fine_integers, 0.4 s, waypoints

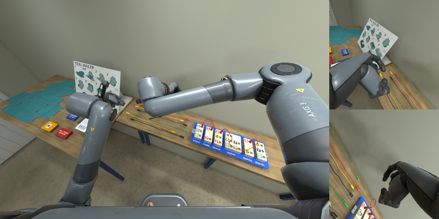R 533 -59 243, 3 -53 -85, 97 -19 15, 9, tips 17 28 107, 26 64 109, 6 44 75, -13 40 67. L 539 220 235, 46 -55 -70, -64 -75 16, 9, tips 17 -28 108, 26 -64 109, 6 -44 75, -13 -41 67. Base. Head 0 48. Camera 129 -1 625, 67 0 -74, 0 -100 0
53293,-5857,24274,20813,16453,-4396,945,1667,2819,10736,2554,6434,10890,560,4395,7466,-1311,4037,6676,53853,22017,23523,24416,-8163,9233,917,1705,-2818,10787,2552,-6409,10889,560,-4362,7478,-1314,-4069,6699,0,0,0,-15,8362

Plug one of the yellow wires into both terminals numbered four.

50532,-7188,8765,20927,16318,-4444,1344,1764,2527,10730,2553,6723,10890,560,4399,7387,-1318,4045,6655,54462,20693,22759,25858,-5093,10122,923,1713,-2811,10788,2540,-6369,10939,560,-4364,7488,-1329,-4062,6642,0,0,-1,-17,8363
